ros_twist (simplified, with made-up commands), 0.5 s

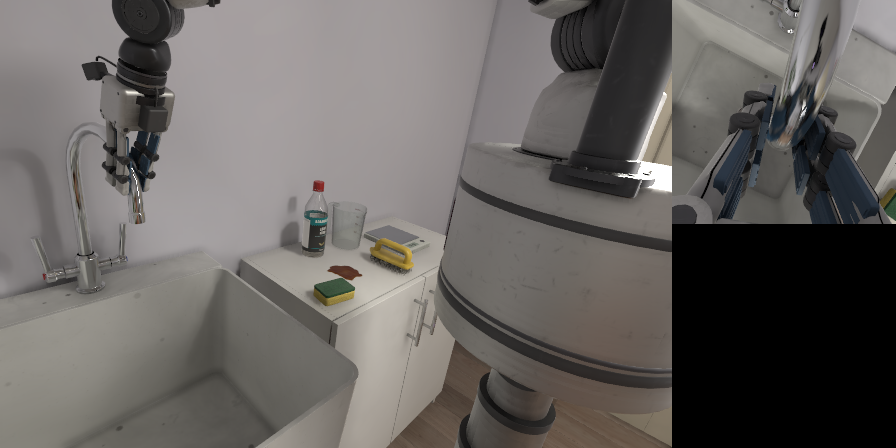R 573 405 342, 33 8 -94, 25 -97 1, 23. Camera -78 596 509, 63 -70 -34, -71 -70 10

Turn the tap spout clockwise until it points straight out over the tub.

twist: {linear: {x: -0.009, y: 0.069, z: 0.000}, angular: {x: 0.00, y: 0.01, z: -0.41}}
gripper: {position: 0.012}
